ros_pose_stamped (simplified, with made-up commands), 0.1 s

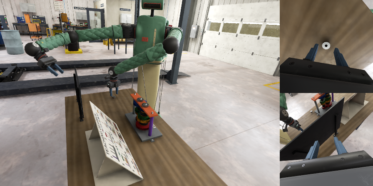R 847 -531 1053, 1 75 -66, 100 -1 0, 49. L 563 -244 801, -1 0 -100, -83 56 1, 53. Base. Camera 1712 137 1395, -89 -12 -43, -16 99 6
right_pose: {position: {x: 0.8469, y: -0.5311, z: 1.0525}, orientation: {x: -0.648, y: -0.642, z: -0.291, w: 0.288}}
right_gripper: {position: 0.0492}
left_pose: {position: {x: 0.5627, y: -0.2441, z: 0.8007}, orientation: {x: 0.466, y: -0.885, z: -0.002, w: 0.002}}
left_gripper: {position: 0.0525}
base: {forward: 0.0000, left: 0.0000, turn_left: 0.000}

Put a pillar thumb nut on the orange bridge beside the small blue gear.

right_pose: {position: {x: 0.8470, y: -0.5308, z: 1.0525}, orientation: {x: -0.648, y: -0.642, z: -0.291, w: 0.288}}
left_pose: {position: {x: 0.5627, y: -0.2450, z: 0.7811}, orientation: {x: 0.466, y: -0.885, z: -0.001, w: -0.002}}
